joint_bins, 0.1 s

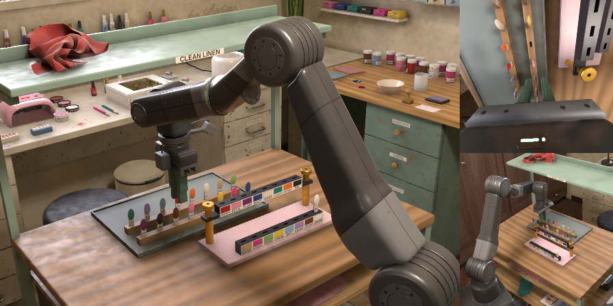R joints -32 42 66 0 72 106, 585 256 102, 0 0 -100, -96 -28 0, 19. Torso joints 406. Base. Camera -573 523 706, 87 -29 -39, -33 -94 -3

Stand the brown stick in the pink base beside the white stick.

127 130 127 128 127 129 45 128 128 128 128
